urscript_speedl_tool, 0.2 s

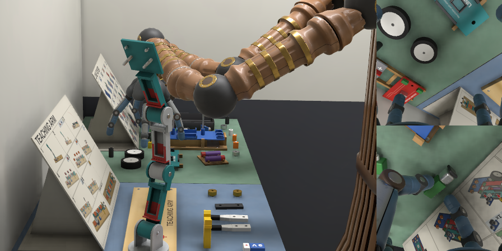R -124 610 2203, -12 99 1, -99 -12 10, 29, tips 0 -24 179, 146 0 157, 0 24 179, -146 0 157. L -119 540 1863, -5 100 -2, 100 5 2, 195, tips 0 110 179, 110 0 179, 0 -110 179, -110 0 179. Base. Camera 652, 1 27 96, 100 -2 0

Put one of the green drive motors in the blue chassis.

speedl(in_tool([0.001, -0.005, 0.052, 0.00, 0.00, 0.00]), a=5) # right
rq_move(217) # right
set_thumb([0.000, 0.000, 0.000]) # right
set_index([0.000, 0.000, 0.000]) # right
set_middle([0.000, 0.000, 0.000]) # right
set_ring([0.000, 0.000, 0.000]) # right
speedl(in_tool([0.000, 0.000, 0.000, 0.00, 0.00, 0.00]), a=5) # left
rq_move(0) # left
set_thumb([0.000, 0.000, 0.000]) # left
set_index([0.000, 0.000, 0.000]) # left
set_middle([0.000, 0.000, 0.000]) # left
set_ring([0.000, 0.000, 0.000]) # left
set_base([0.000, 0.000, 0.00])
